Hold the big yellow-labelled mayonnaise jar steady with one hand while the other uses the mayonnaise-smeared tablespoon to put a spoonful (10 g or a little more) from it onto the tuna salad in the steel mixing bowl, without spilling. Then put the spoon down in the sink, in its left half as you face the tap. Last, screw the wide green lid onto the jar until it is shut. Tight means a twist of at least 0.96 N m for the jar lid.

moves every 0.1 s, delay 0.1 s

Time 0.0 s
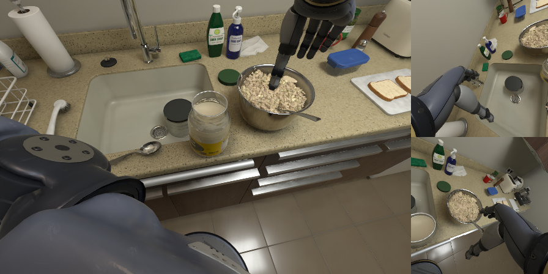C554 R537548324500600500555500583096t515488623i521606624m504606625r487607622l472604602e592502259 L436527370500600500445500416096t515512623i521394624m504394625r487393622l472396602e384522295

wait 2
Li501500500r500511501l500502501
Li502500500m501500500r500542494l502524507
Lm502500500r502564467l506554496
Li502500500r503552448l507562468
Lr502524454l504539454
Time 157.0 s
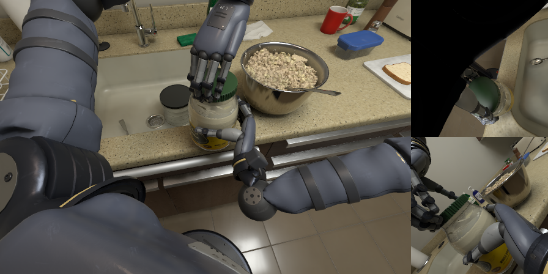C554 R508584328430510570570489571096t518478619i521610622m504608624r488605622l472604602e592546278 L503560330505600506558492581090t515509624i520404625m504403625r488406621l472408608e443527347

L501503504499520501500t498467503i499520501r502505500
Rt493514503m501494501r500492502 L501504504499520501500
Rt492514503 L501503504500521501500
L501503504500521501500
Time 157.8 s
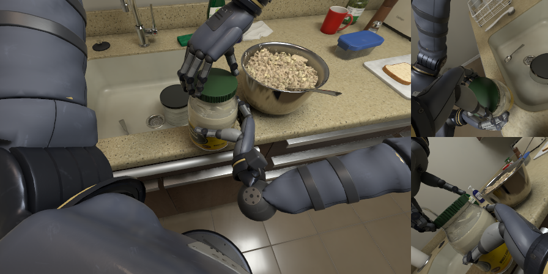C554 R508584328430510570569489571096t518479619i521610622m504608624r487605623l472604602e592546278 L504560331508600502594492534090t514509624i520404625m504403625r488406621l472408608e448509340

L502503503500521501500
L503504502500521501500t501468503r501506501
L504503502499521502500
L504503502500521502500
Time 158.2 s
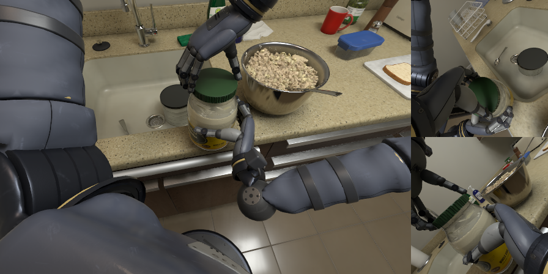C554 R508584328430510570569490571096t518479619i521610622m505608624r488605623l472604602e592546278 L504560332508600500600492505090t514509624i520404625m504403625r488406621l472408608e450506338

L503503503500520501500m500510500r501505500
L503503502500520501500
L504503501500521501500
L504503501500521501500
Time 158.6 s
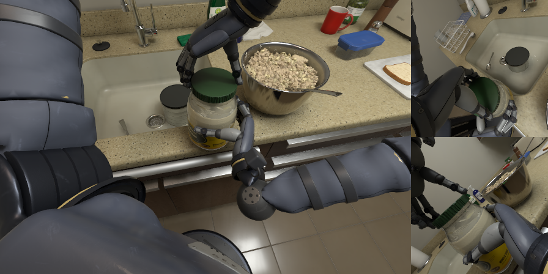C554 R508584328430510570569490571096t518479619i521610622m505608624r488605623l472604602e592546278 L505560332507600497597492476090t514509624i520404625m504403626r488406622l472408608e450504336

L504503501500521501500
L504503501500521501500
L504503500500521501500
L504503500501520501500
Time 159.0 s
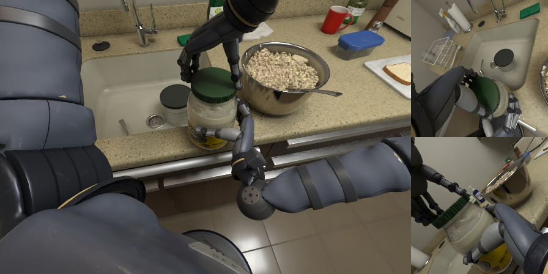C554 R508584328430510570569489571096t518479619i522610622m505608624r488605623l472604602e592546278 L505560332506600495585492448090t514509624i520404625m503403625r488406621l472408608e448505337

L504503500501520500500
L504503500500521500500t500472504i500517501m501508500
L504503500500521501500t500475504i500515501m501507500
Ri502482505m500493501 L503503499500521501500t500480503i500512501m501506500r501503501
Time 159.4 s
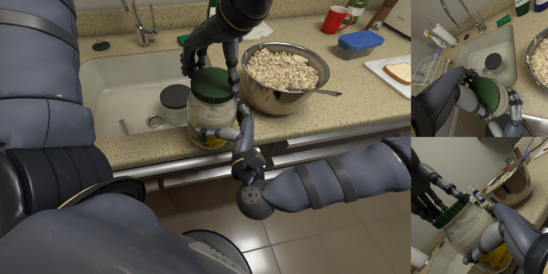C554 R508584328430510570569489571096t517479619i522610622m505608624r488605623l472604602e592546278 L506560332505600494566492425090t514509624i520404625m503403625r487407621l472408608e445507338

L503502498501521500500t501486503i499508501m501504500
L503503498501521500500t501487503
L504502499501520500500t501488503i499507501m501503500r501501500
L503502499500520500500
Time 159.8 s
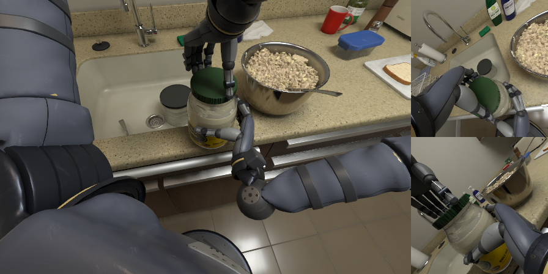C554 R508584328430510570570489571096t516479619i523610622m505609624r489605623l472604602e591546278 L506561332502600493541493409092t515510624i520404625m504403625r488407622l472408608e440510338

L503502498500521500500t500485503i500508501m501504500
L503503497500521500500t500484503i500509501
L503502497501521500500t500483503r501502500
Rt495514503i500482505m499493501 L502502497501521500500t500482503i499510501
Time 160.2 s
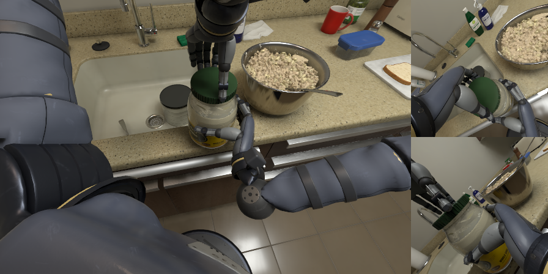C554 R508584329430510571570489571096t516479619i523610622m505609624r489605623l472604602e591546278 L507561331501600492513492401092t515510624i520404625m504402625r488406622l472408608e435514338

L502503497500521500500t498481503i500511501m501505500
L502503497500521500500t495480503i500512501m501506500r501502500
L503503497501522500500t491478503i501513501
L503503497501523500500t488478503r501503500
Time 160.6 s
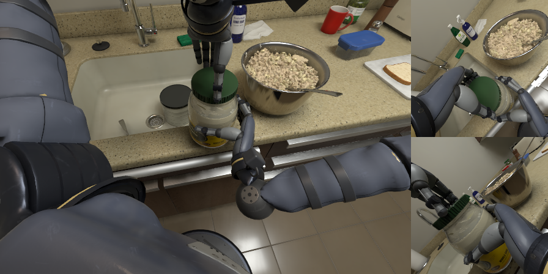C554 R508584329431510572571488570096t516479619i523610622m505609624r489606623l472604602e591547278 L507561331498600493485492401091t521509624i519403625m503403625r488407622l472408608e429518338

L502503496501522500500t486478503m503506501
Rt496514503m499492501r499490502 L501503496501517500500t484479503i502514502
L501503496500513500500t484479502i503515502m504508501
Rt501522505i497483505r499497500 L500503497500511500500t483478502m504509500
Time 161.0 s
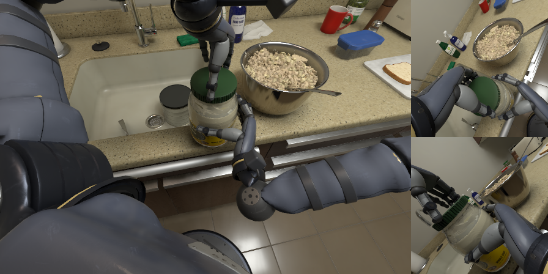C554 R509584328432510572571488569096t515481620i523610622m505609624r489606622l472604602e591546278 L507560331497600494462493408090t521507625i518403625m502401625r487406621l472408608e423522338

Rt500527505i497479507m499489503l500497502 L500504497501511500500t483479501r502504500
L500503496501511500500t485485501i503512501m504508500r502503500
L500503496501511500500t485486501
Rt500524504i499478506r499497501l500497501 L500503496501511499500t485485501
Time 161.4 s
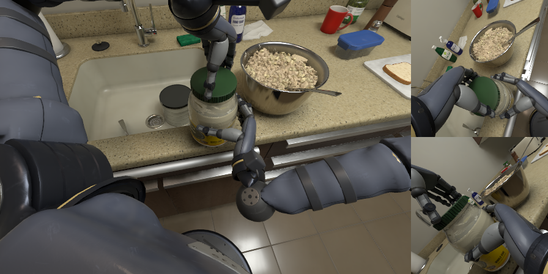C554 R509584328432510573572488569096t516483621i522611622m505610624r488607621l472602604e591547278 L507560331496600494453492412090t521507625i519403625m503401625r487406621l472408608e421524338

Rt500521504i499480506m499489502l500498501 L500504496500512499500t484483502i503513502m504509500
Rt500517504i499482506m499490502 L499504496500512500500
Rt499514503i498483505r500498501 L499503496500511500500
Rt499512503i498484505m499491502 L499504496501511500500t486483501r502505501
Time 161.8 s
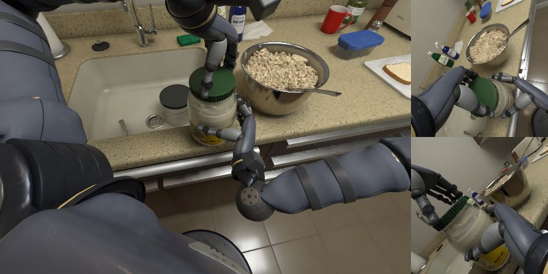C554 R509584328432510573572487569096t516484621i523611622m505610624r488607621l472599605e590546278 L507560331496600494444493417088t518506625i521404625m505402625r487405621l472408608e419526337

Rt499511502i498486504 L499504496501513500500t489489501i500507501m501506500
Rt499508502i498487504m499493501l500499500 L498504497500517500500t498490502i499506500m499505500r501503501
Rt499507501i498488504m499494501 L497504497500522500500t498496501i499502500m499503500r502502500
Rt499505501i498489504 L497503497500524499500t495496501r502502500
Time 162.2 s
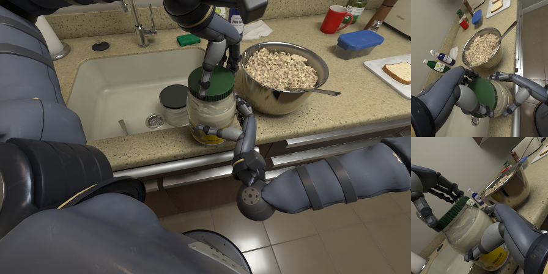C554 R509584328432509573571487569096t516484621i523610622m505609625r488606622l472599605e590546278 L507560330494600495433493426086t519506625i522406626m504402625r486404622l472408608e416528337

L497503497500523499500t491496500m501504500
Rt498506501 L497503497500522499500t491495500
Rt498508502i499488504 L498502498501520500500t490494500i500502500m501503500
Rt498508502m499493501 L498501499501512500500t490494501i500503500r502504501
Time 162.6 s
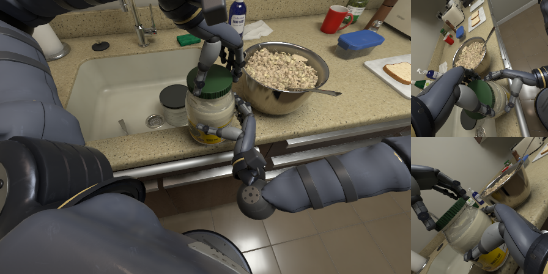C554 R509584329431510572571488570096t517484621i522609623m505609625r488606622l472598605e591546278 L507561329493600497413493450084t520505625i521408626m504403625r486403621l472408608e412533336

Rt498505501i499489503m499494501 L498501501500505499500t492491501i500505500m501505500l500502501
Lt494488501i500505500
Rr500501499 Lt495487501i500504500
Rt498505501i500489504m500495501 Lt494486501i500503500m500505500
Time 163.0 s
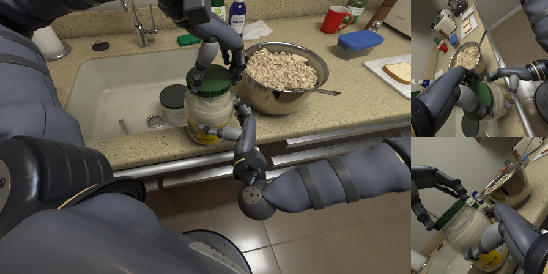C554 R509584329431510571570488570096t517486621i521608623m504607625r488605622l472598605e591546278 L507561329493600498409493460080t517504625i521413626m505405625r487403622l472409609e411534336

Rt498506501 Lt494491501i499500500m500504500r500501500
Rt498507502i500488504m500494501r500499500 Lt494493501i500499500
Rt498507502 Lt494496500i500498500m501503500r500501500
Rt498503501i500490503m500495501 Lt494498500i500497500m501502500r501500500
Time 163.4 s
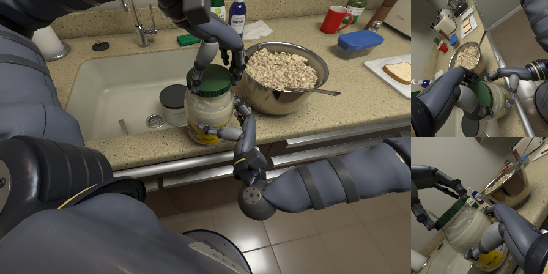C554 R509584329431510571570488570096t517487622i521609623m504607625r488606622l472598605e591546278 L507561329493600498409493460080t517504625i521413626m504405625r487403622l472410609e411534336

Lt495498500
Rt498504501i500490503r500499500 Lt496498500i500497500m500501500
Rt498506501i500489503m500495501
Rt498507501i500488504 Li500499500
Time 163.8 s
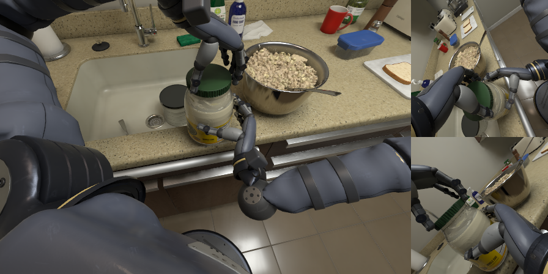C554 R509584329431510571570489570096t517486622i521608623m504607625r488605622l472598605e591546278 L507561329493600498409493460083t517505625i521410626m505405625r488403622l472410609e411534335

Rt498508501m500494501r500499500 Lt496496501i500501500m500502500
hold
Rt498502500i500490503m500495501
Lt497493501i500501500m500503500
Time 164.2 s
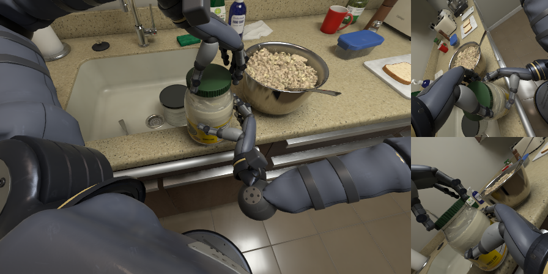C554 R509584328431510571570489570096t517487622i521609623m504607625r488604622l472598605e591546278 L507561329493600498409493460083t517505625i521410626m505404625r488402622l472410609e411534335

Lt497490501i500503500m500504500r500501500
Rr500499500
Lt496492501
Lt495494501i500499500m500503500
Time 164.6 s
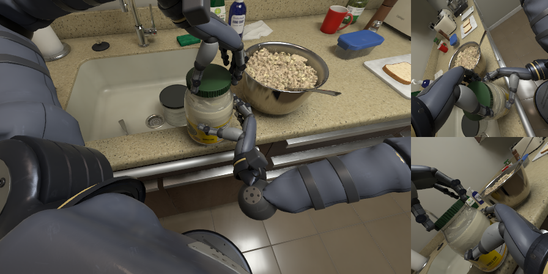C554 R509584329431510571571489570096t517486621i521607624m504606625r488603622l472598605e591546278 L506561329493600498409493460080t518504625i521412626m505405625r488403622l472410609e411534335

Lt495497501i500498500
Lt495498500i500497500m500502500
Rr500499500 Lt496498500m500501500
Lt497493501i500501500
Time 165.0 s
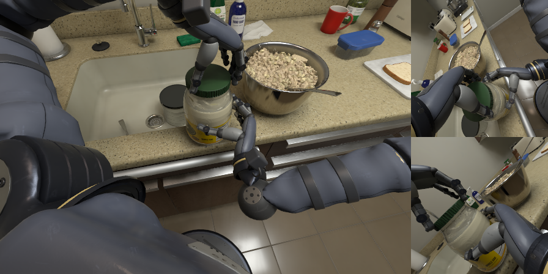C554 R509584329431510571570489570096t517486621i521606624m504605625r488603622l472598605e591546278 L506561329493600498409493460082t517506625i521411626m505406625r488403622l472410609e411534335

Lt497490501m500502500r500501500
Rt498502500i500493502m500498500 Lm500501500
Lt497493501
Rt498501500i500494502 Lt496496501i500499500
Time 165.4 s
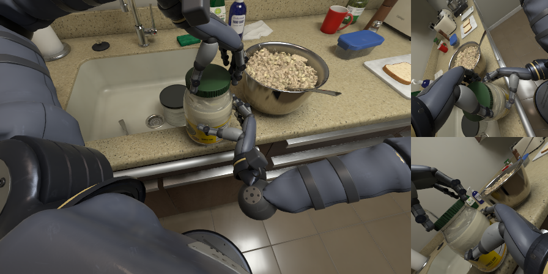C554 R509584329431510571570489570096t517485621i521606624m504605625r488602622l472598605e591546278 L506561329493600498409493460081t517505625i521412626m505405625r488403622l472410609e411534335

Rt498502501 Lt496497501i500498500
Rt498504501i500493502r500499500 Lt496498501
hold
Rt499503501 Lt498492501i500502500m499502500r500501500
